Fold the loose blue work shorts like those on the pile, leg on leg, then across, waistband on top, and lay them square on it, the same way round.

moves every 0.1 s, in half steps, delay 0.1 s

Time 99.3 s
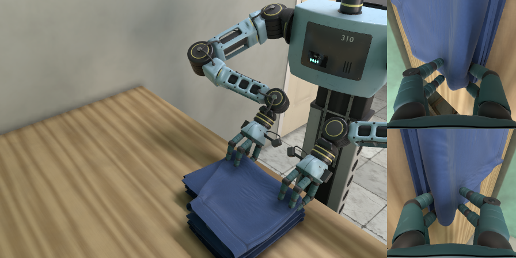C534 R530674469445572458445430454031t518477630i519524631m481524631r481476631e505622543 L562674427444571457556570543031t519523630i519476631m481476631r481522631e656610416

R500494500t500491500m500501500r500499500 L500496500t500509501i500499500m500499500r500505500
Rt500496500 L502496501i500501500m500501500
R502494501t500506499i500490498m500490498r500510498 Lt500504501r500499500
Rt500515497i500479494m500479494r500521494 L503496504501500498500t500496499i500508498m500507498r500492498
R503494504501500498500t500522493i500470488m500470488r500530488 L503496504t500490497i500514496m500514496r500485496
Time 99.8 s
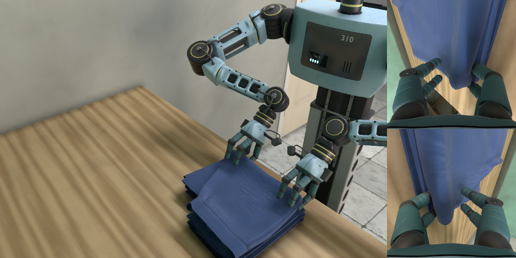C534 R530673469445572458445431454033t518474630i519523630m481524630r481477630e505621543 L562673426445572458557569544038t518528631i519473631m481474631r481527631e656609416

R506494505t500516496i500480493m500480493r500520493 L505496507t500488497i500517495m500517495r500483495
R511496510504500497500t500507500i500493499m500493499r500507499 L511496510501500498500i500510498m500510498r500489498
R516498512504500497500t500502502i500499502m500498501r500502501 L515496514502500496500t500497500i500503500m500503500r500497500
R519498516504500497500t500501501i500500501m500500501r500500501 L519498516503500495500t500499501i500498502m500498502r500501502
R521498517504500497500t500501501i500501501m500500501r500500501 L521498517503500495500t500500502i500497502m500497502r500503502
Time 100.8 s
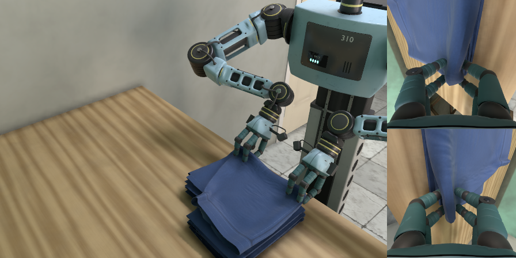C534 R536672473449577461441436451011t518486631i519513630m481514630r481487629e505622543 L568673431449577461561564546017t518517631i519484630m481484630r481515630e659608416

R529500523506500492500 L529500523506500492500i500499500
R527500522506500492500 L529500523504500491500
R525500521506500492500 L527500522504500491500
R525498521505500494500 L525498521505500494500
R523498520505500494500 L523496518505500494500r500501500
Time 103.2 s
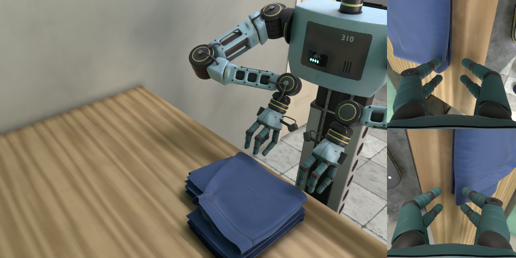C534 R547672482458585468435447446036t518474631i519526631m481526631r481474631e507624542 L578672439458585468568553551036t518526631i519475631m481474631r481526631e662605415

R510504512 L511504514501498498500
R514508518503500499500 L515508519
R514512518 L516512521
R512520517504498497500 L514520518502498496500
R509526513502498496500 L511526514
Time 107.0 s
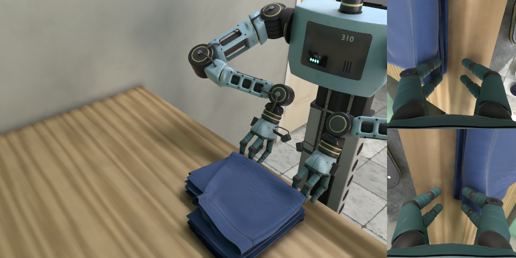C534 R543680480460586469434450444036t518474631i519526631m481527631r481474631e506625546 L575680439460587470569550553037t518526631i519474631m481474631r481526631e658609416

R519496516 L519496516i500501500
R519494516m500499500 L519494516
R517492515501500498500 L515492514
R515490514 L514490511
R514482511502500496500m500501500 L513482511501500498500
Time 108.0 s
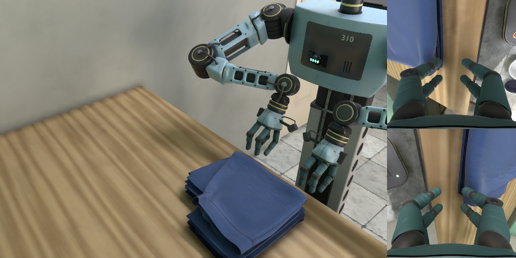C534 R548673484464589471432454443036t518474631i519526631m481526631r481474631e506625544 L581673443463589472570546554036t518526631i519474631m481474631r481526631e661606415

R487448491511500487500 L487448491511500487500
R480448486511500487500 L480448486511498487500
R476452481511500486500 L475452483511498486500
R474458481511500486500 L473456482511500486500
R472464480511500487500 L472462480511500487500
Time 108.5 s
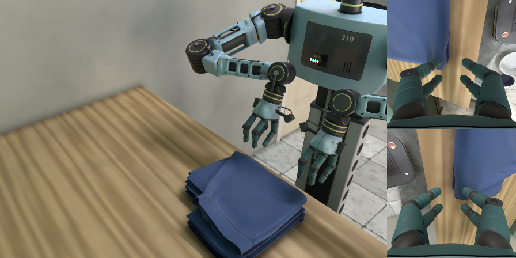C534 R545664482472593478429464440036t518474631i519526631m481526631r481474631e504620544 L578664440472593478574536558036t518526631i519474631m481474631r481526631e659600415

R472470480509500487500 L472468480511500487500
R471476477508500488500 L471474477510500489500
R471480477508500488500 L471480477508500488500
R473484478507500490500 L472484480507500490500
R476488481507500490500 L474488481506500492500
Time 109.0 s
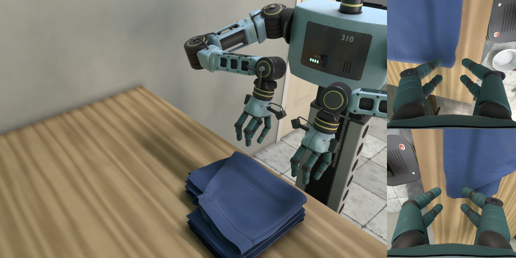C534 R539658477480597485426475438036t518474631i519526631m481526631r481474631e503616545 L572658436480597485576525560036t518526631i519474631m481474631r481526631e653597414

R484492488
L492496494
L498498499501500498500
hold
hold
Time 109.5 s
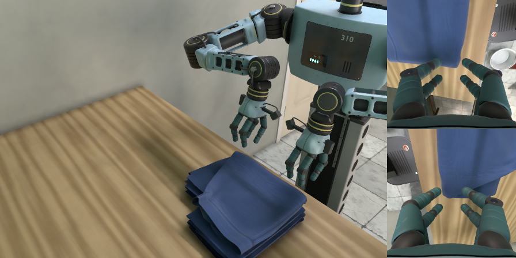C534 R537657475484598487425480437036t518474631i519526631m481526631r481474631e503615544 L569657434484598487577521560036t518526631i519474631m481474631r481526631e650596415

hold
R496496509t500494500i500505500m500506500r500494500 L493498501t500505500i500494500m500494500r500506500
R489492517t500482500i500517500m500517500r500482500 L483500498501500498500t500517500i500482500m500482500r500518500
R484488528t500472500i500528500m500529500r500471500 L474500498t500518500i500481500m500481500r500519500
R480486532t500469500i500534500m500534500r500465499 L467500499502500496500
R477484538501500498500i500526500m500526500r500474499e489484541 L460502500
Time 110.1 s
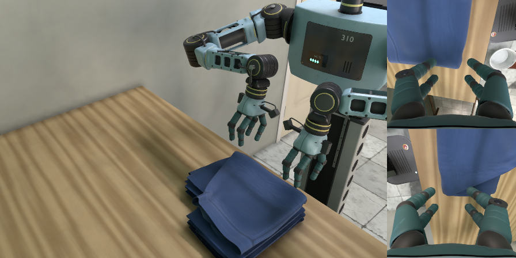C534 R535656477484598487425479437066t518458632i519540632m481540631r481460632e502615547 L567657433485598488577520560062t518540632i519462631m481461632r481538631e647596415

R476484540t500487499i500516499m500515499e490482544 L455502500504500497500
R475482541503500499500e488480548 L451504500504500497500
R474482545503500499500 L445504502504500497500
R473482547 L437506505504500497500
R472484549501500498500 L429510508504500497500
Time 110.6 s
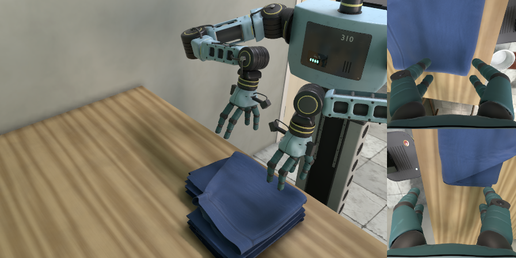C534 R530653485485598488425480437112t518434631i519566631m481565631r481434631e500611556 L558658433487599490578516561074t518545631i519455631m481455631r481545631e638597417

R473484551 L420514510502500496500
R471486555503500499500 L414518512502500496500
R470486557503500499500 L421522512502500496500
R470486557504500497500 L432524511504500497500
R471486555 L449526509504500497500
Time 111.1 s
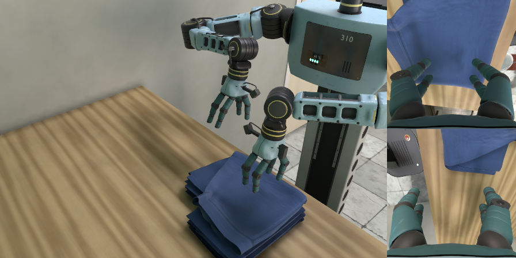C534 R524650495486598488425481436112t518434631i519566631m481565631r481434631e499608569 L542661435491599492578512561074t518545631i519455631m481455631r481545631e622599423

R474486554 L465528507504500497500
R478486549 L477530506504500497500
R481488544503500499500 L485530504504500497500
R484490537 L490530502504500495500
R486490533 L495528502
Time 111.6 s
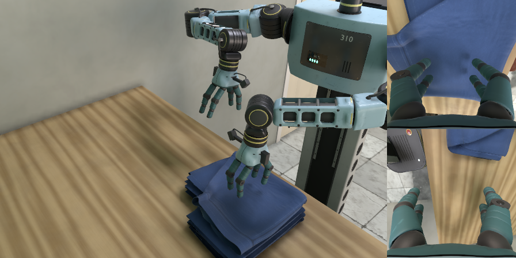C534 R519648506487599489425483436112t518434631i519566631m481566631r481434631e502603583 L534667436494600495578508561074t518545631i519455631m481455631r481545631e613602430

R490490531501500498500 L497526501503500495500
R491490527501500498500 L499522502
R493492523 L502520501502500496500
R495492520503500499500 L503518499504500497500
R497494516 L503516499504500497500
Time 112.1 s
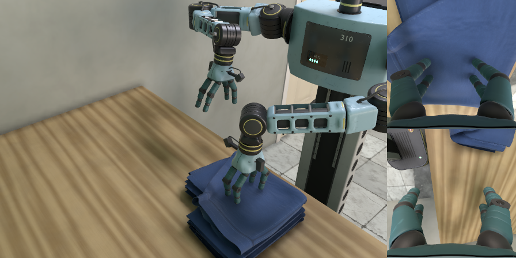C534 R516646512488599490425484436112t518434631i519566631m481566631r481434631e505600591 L532673437497600497579504562074t518545631i519455631m481455631r481545631e610605433

R498494513501500498500 L503514499504500497500
R499494511501500498500 L503512499t500501500
L504510500502500496500
R502496505 L504508502501500498500
Li500499500
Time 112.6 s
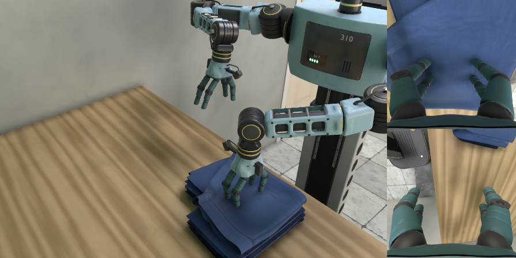C534 R515645514489599491425486436112t518434631i519566631m481566631r481434631e506598594 L532675436500600499579501562074t518545631i519455631m481454631r481546631e608607434

Lt500501499
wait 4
Lt501502501
R504500497
hold
hold
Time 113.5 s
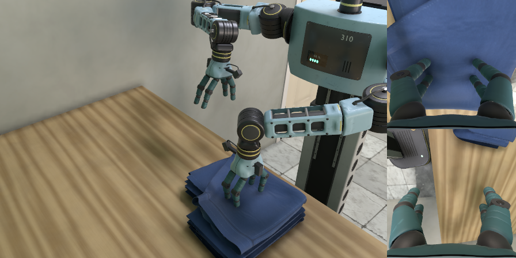C534 R515645515489599491425486436112t518434631i519566631m481566631r481434631e506598594 L532675437500600500579500562075t519545631i519455631m481454631r481545631e608607434

hold
R503498499 L503506499
L501506498i500499501r500501501
L500506496
L498506495
L496506494i500498500
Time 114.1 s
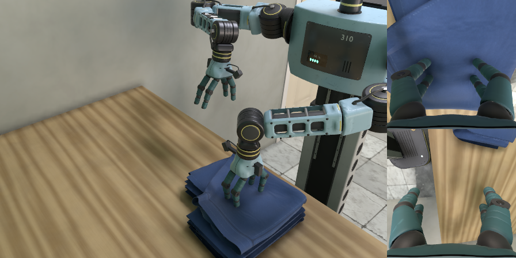C534 R515645514489599491424486436112t518434631i519566631m481566631r481434631e506598594 L532675436500600500579500562075t519546631i519455631m481455631r481546631e608607435

L495506493i500499500m500502500
L495506493t500495500i500506500m500507500r500493500
L495504493t500490500i500512499m500513500r500485500
L495504493t500486500i500517499m500518499r500479499
Li500512499m500513499r500484499
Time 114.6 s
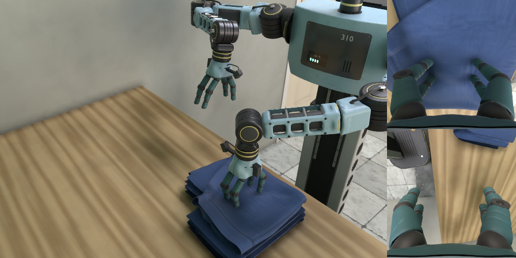C534 R515645514489599491425486436112t518434631i519566631m481566631r481434631e506598594 L531675435500600500579500562068t519544631i519460631m481461631r481545632e606607436

Lt500491499i500509499
Lt500493499i500506499m500506499r500493499
L503504499i500504500m500504500
Li500502500r500496500
Lt500497500m500502500
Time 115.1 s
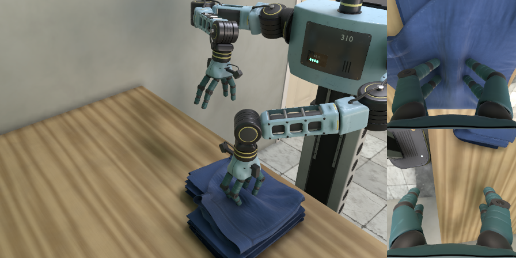C534 R515645514489599491425486436112t518434631i519566631m481566631r481434631e506598594 L530675435500600500579500562044t519532630i519472630m481472630r481531631e606607437

Lm500501500r500498500
Lt500507501i500491501m500490501r500508501
Li500481500m500481500r500508500
Li500481500m500481500
Li500483500m500483500
Li500488500m500488500
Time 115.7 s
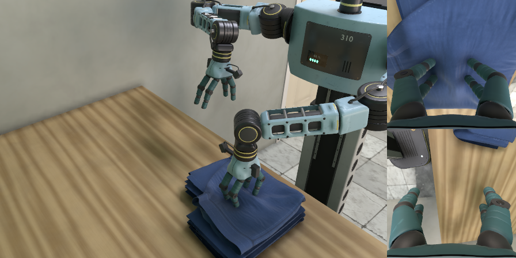C534 R515645514489599491425486436112t518434631i519566631m481566631r481434631e506598594 L530675435500600500579500562060t519537631i519460631m481461631r481535631e606607437

Li500491500m500491500
Li500493500m500493500
hold
hold
hold
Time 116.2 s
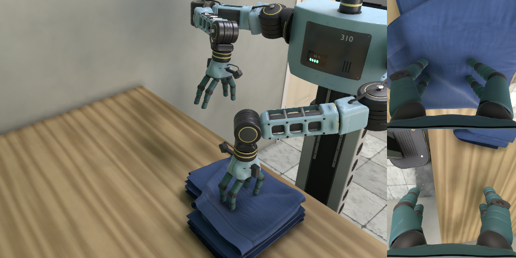C534 R515645514489599491425486436112t518434631i519566631m481566631r481434631e506598594 L530675435500600500579500562072t519537631i519449631m481449631r481537631e606607437

L502500501
L502496501
L504488502
L504482502
L504472502
L504464500
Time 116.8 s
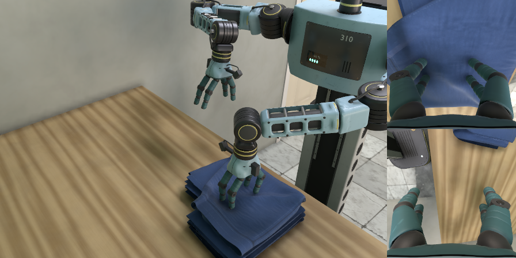C534 R515645514489599491424486436112t518434631i519566631m481566631r481434631e506598594 L530673435500600500579500562074t519538631i519448631m481448631r481538631e606606436

L504456500
L504448500
L506438501
L507428499
L510420498
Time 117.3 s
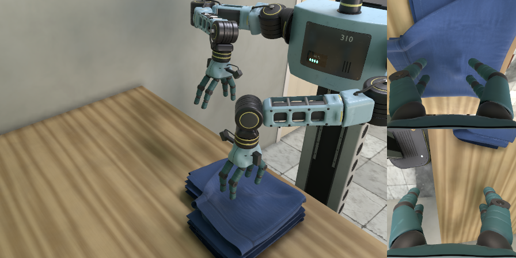C534 R515645514489599491424486436112t518434631i519566631m481566631r481434631e506598594 L530663435500600500579500562075t519538631i519447631m481447631r481538631e607602435

L512416497
L517414497
L521412494
L523416494
L526424493
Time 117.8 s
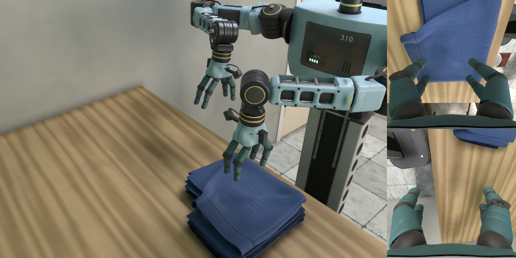C534 R515645514489599491425486436112t518434631i519566631m481566631r481434631e506598594 L533647434500600500579500562075t519538631i519447631m481447631r481538631e609594432

L526434493
L525442494
L522450495
L522456495
L520464496
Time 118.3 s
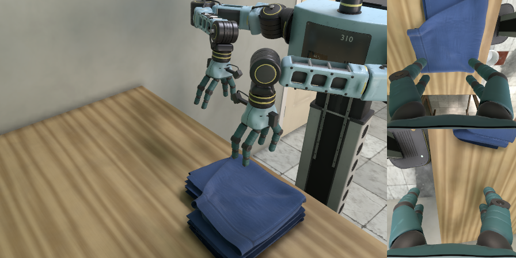C534 R515645514489599491425486436112t518434631i519566631m481566631r481434631e506598594 L537634433500600500579501562075t519538631i519447631m481447631r481538631e613588429

L517472497
L512480497
L509490500
hold
hold
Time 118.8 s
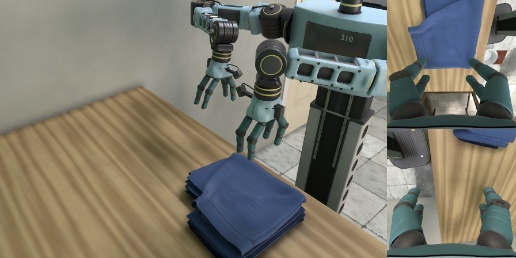C534 R515645514489599491425486436112t518434631i519566631m481566631r481434631e506598594 L539630432500600500579500562075t519538631i519447631m481447631r481538631e615586428

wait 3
L505498498
hold
hold
L504500500
hold
hold
L515498505t500517500i500498500m500498500r500517501
L526496510t500525500i500487500m500487500r500528500
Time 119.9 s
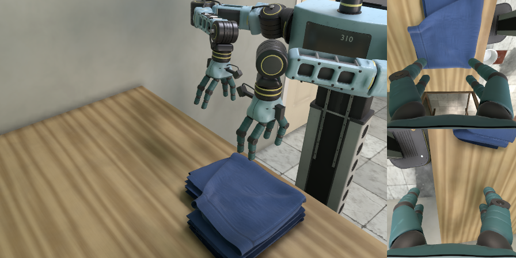C534 R515645514489599491425486436112t518434631i519566631m481566631r481434631e506598594 L539630432500600500579500562075t519539631i519447631m481447631r481538631e615586428

L538494518i500487500m500487500
L545492522t500514499
L552490525
L556490527e542492478
L561490530r500501500
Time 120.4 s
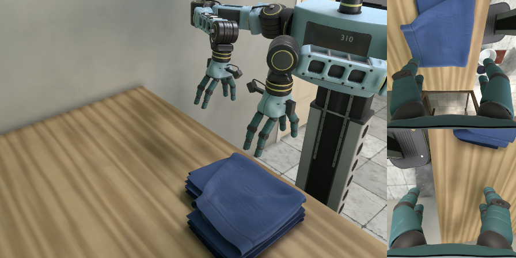C534 R515645514490599491425486436112t518434631i519566631m481566631r481434631e506598594 L547629436500600499579501562112t519566631i519434631m481434631r481565631e621586424

L564490529
L566490530
L566490530
L565490532
L563490531
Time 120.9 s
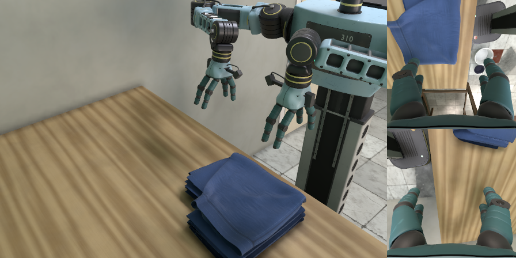C534 R515645514490599491424486436112t518434631i519566631m481566631r481434631e506598594 L559627441499600499579501562112t519566631i519434631m481434631r481566631e631585420

L559490529
L554490526
L548492521
L540494519
L529496514
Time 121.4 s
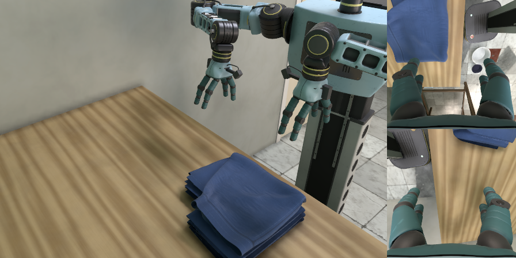C534 R515645514489599491424486436112t518434631i519566631m481566631r481434631e506598594 L569625447499600499579501562112t519566631i519434631m481434631r481566631e638584417

hold
hold
hold
hold
hold
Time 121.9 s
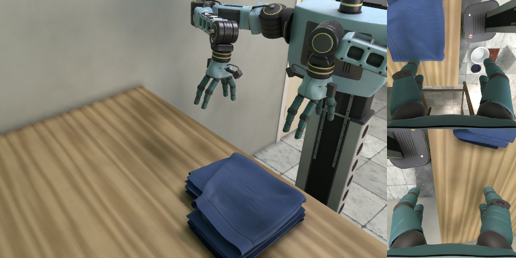C534 R515645514489599491424486436112t518434631i519566631m481566631r481434631e506598594 L572625448500600500579500562112t519566631i519434631m481434631r481566631e640584417

hold
hold
hold
hold
hold
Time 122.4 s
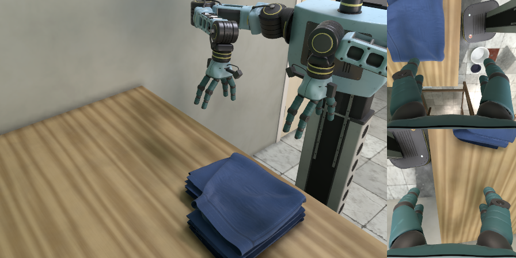C534 R515645514489599491425486436112t518434631i519566631m481566631r481434631e506598594 L572625448500600500579500562112t519566631i519434631m481434631r481566631e640584417

done
